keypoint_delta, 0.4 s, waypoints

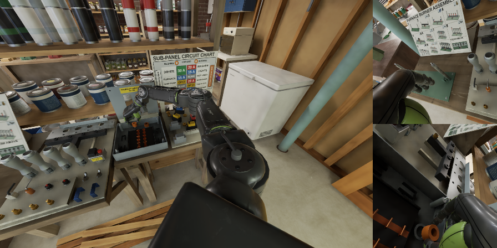R -306 470 564, -5 99 14, -97 -1 -24, 11, tips 16 30 124, 16 65 125, 7 45 62, -10 43 56, -22 42 51. L -549 209 59, 0 100 0, 88 0 -48, 96, tips 15 12 123, 21 -106 124, 4 -106 125, -13 -107 122, -28 -104 102. Base. Head -61 40. Camera 1354, 0 64 77, 100 0 0

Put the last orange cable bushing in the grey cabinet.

R500510488486498509507499515t501514496i502485495m500499501r500499500l500500501 L500500500 B500500500
